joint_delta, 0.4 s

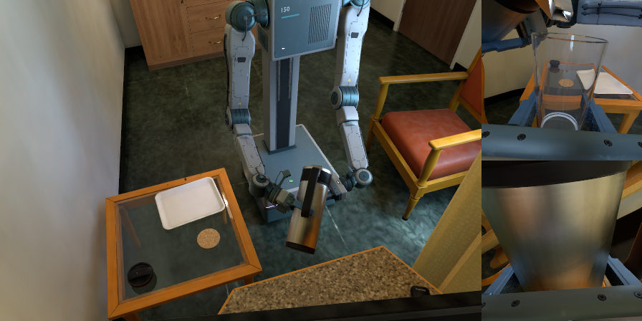R joints 15 11 72 -90 43 -148, 714 -210 704, 76 63 -16, 40 -25 88, 101. L joints 25 -13 38 75 -80 65, 561 -120 607, -5 -99 -11, -100 5 0, 61. Torso joints 660. Camera 1348 -585 1692, -69 16 -70, 28 96 -6

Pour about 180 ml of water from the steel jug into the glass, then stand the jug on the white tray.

R494503529503495463490 L497500506499499502490
